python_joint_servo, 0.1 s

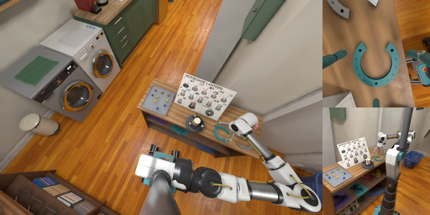R joints 94 89 -102 130 84 -83 -83, 397 -436 52, 0 0 -100, -57 82 0, 142, tips 0 -77 199, 67 39 200, -67 38 200. Torso joints 371. Base. Camera 57 3 1014, 40 11 -91, 25 -97 -1
arm.servo_j([1.641, 1.556, -1.781, 2.263, 1.461, -1.447, -1.457])
arm.gripper.move(0.142)
arm.move_thumb(0.000, -0.077, 0.199)
arm.move_index(0.067, 0.039, 0.200)
arm.move_middle(-0.067, 0.038, 0.200)
torso.move(0.371)
base.move(0.000, 0.000, 0.000)

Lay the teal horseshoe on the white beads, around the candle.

arm.servo_j([1.636, 1.559, -1.784, 2.268, 1.451, -1.435, -1.457])
arm.move_thumb(0.000, -0.078, 0.199)
arm.move_index(0.067, 0.039, 0.199)
arm.move_middle(-0.067, 0.039, 0.199)
